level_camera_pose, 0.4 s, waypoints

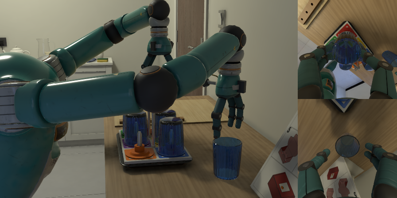R 204 297 936, -1 100 2, 61 -1 79, 87, tips 0 -53 146, 12 51 147, -12 52 147. L 35 218 1231, 1 100 -4, 80 -3 -60, 62, tips 0 39 145, 12 -41 146, -12 -40 146. Base. Camera 436, 0 22 97, 100 1 0
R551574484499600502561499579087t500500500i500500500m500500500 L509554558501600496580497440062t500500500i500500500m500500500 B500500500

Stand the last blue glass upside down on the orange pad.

R551575484499600500561500579088t500499500 L509569558501600499580499440047t500475494i500521497m500522496
